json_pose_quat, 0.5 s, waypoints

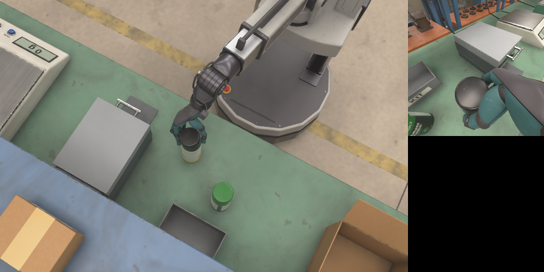R 720 -70 155, 36 48 -80, 38 -86 -34, 65, tips 14 9 123, 23 88 123, 5 90 122, -13 82 119, -28 82 106. Camera 1099 154 1544, -28 -13 -95, -49 87 2
{"arm": {"position": [0.720, -0.070, 0.155], "rotation": [0.219, -0.936, -0.152, -0.229], "gripper": 0.065, "thumb": [0.014, 0.009, 0.123], "index": [0.023, 0.088, 0.123], "middle": [0.005, 0.090, 0.122], "ring": [-0.013, 0.082, 0.119], "little": [-0.028, 0.082, 0.106]}}

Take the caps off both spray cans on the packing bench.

{"arm": {"position": [0.728, -0.069, 0.170], "rotation": [0.103, -0.957, -0.188, -0.193], "gripper": 0.083, "thumb": [0.015, -0.002, 0.122], "index": [0.021, 0.099, 0.121], "middle": [0.005, 0.099, 0.122], "ring": [-0.013, 0.096, 0.119], "little": [-0.028, 0.094, 0.102]}}
